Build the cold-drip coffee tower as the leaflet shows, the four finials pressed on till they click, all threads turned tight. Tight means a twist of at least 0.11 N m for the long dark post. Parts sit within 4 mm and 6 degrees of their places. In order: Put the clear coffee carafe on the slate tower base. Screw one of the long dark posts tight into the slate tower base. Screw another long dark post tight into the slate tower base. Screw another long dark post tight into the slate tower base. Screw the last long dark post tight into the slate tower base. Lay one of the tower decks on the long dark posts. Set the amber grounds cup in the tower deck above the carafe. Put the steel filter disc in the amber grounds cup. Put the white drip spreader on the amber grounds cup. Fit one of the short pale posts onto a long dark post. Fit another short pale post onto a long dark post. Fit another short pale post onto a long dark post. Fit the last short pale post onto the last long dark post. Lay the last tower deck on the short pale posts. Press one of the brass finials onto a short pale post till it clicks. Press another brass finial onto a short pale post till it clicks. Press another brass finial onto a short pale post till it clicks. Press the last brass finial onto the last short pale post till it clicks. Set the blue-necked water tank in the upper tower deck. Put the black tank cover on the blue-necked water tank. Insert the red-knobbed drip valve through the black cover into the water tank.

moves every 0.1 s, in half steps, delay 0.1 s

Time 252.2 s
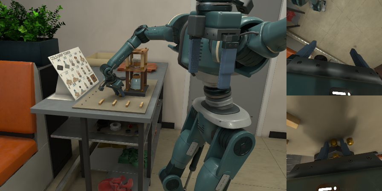C520 R467630602533585542422500562034e502534600 L536533365499600499528500404110e610492365

hold
hold
hold
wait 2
R499466498
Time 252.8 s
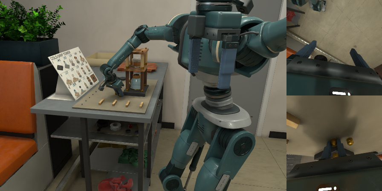C520 R467630602533585542422500562019e502534600 L536533365499600499528500404110e610492365

R496430495
R494402492
R491384492
R491376492
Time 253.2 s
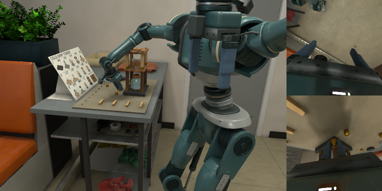C520 R466617601532585542422500562019e507530604 L536533365499600499528500404110e610492365

R494376489501504502500
R508384487502522513500
R524396485504544529500
R538420484503564540500
